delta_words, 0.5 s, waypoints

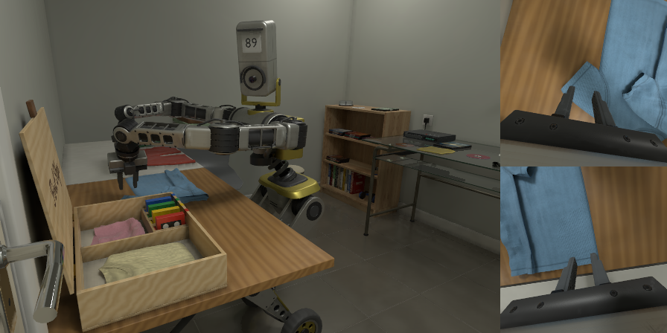R -482 353 1294, 13 97 -21, -86 1 -50, 26. L -402 351 1024, -20 91 36, 88 1 48, 33. Base. Camera 423, 0 27 96, 100 -1 0

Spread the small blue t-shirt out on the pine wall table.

R left 6 down 43 away 2 tipaway 0 open 3 L left 16 down 42 near 11 tipnear 14 cw 27 tipright 5
